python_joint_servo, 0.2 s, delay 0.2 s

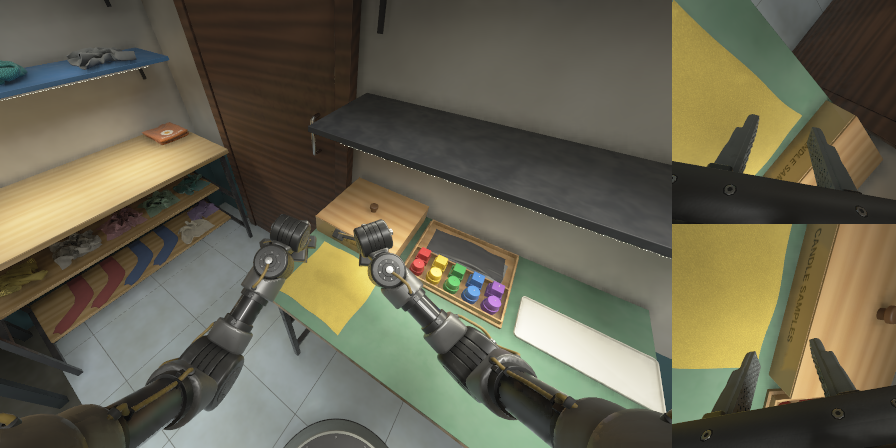R joints 30 4 -42 92 22 -91 -67, 613 -92 901, 51 -4 -86, 86 -7 51, 53. L joints 27 -1 -27 91 3 -87 -70, 628 97 900, 50 -4 -86, 86 -7 50, 52. Torso joints 818. Base. Head 0 46. Camera 131 0 1515, 70 0 -72, 0 -100 0
right.servo_j([0.516, 0.061, -0.727, 1.608, 0.386, -1.581, -1.163])
right.gripper.move(0.053)
left.servo_j([0.463, -0.011, -0.467, 1.590, 0.046, -1.519, -1.219])
left.gripper.move(0.052)
torso.move(0.818)
base.move(0.000, 0.000, 0.000)
head.move(0.000, 0.800)

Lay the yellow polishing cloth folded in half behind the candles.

right.servo_j([0.536, 0.043, -0.790, 1.573, 0.451, -1.721, -1.024])
left.servo_j([0.476, -0.115, -0.254, 1.487, -0.095, -1.580, -1.432])
head.move(0.001, 0.801)
